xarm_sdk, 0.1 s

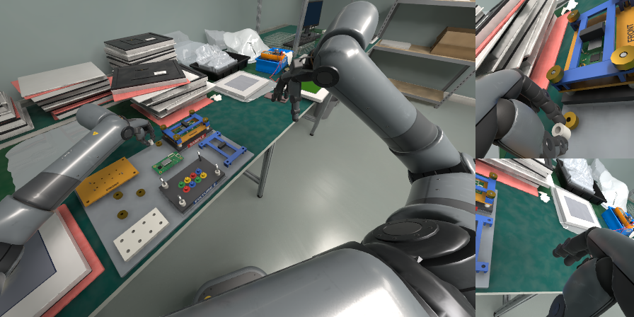R 504 -291 264, 0 0 -100, 100 0 0, 96, tips 17 -13 122, 29 106 123, 6 107 125, -18 107 121. L 707 190 73, 6 -2 -100, -93 36 -6, 3, tips 15 -32 123, 25 -58 125, 6 -44 68, -13 -40 60. Base. Camera 125 -23 526, 63 -19 -75, -29 -96 0
right.set_servo_cartesian([504.3, -291.2, 263.9, -179.9, 0.0, 90.0])
right.set_gripper_position(850)
right.move_thumb(16.8, -12.7, 121.9)
right.move_index(29.1, 106.0, 123.5)
right.move_middle(5.6, 107.0, 124.6)
right.move_ring(-18.0, 106.8, 121.1)
left.set_servo_cartesian([706.7, 189.6, 73.0, -176.3, 0.3, -111.2])
left.set_gripper_position(25)
left.move_thumb(15.0, -32.1, 123.1)
left.move_index(24.5, -58.5, 124.6)
left.move_middle(5.6, -44.2, 68.0)
left.move_ring(-13.2, -40.2, 60.1)
base.move(0.0, 0.0, 0.0)

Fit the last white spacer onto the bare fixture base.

right.set_servo_cartesian([504.1, -291.3, 264.0, -180.0, 0.0, 90.0])
left.set_servo_cartesian([678.5, 151.2, 95.9, -176.5, 0.2, -111.2])
left.set_gripper_position(0)
left.move_thumb(17.5, -42.2, 120.8)
left.move_index(23.6, -49.0, 121.8)
left.move_middle(5.6, -44.2, 65.7)
left.move_ring(-13.2, -41.2, 57.8)
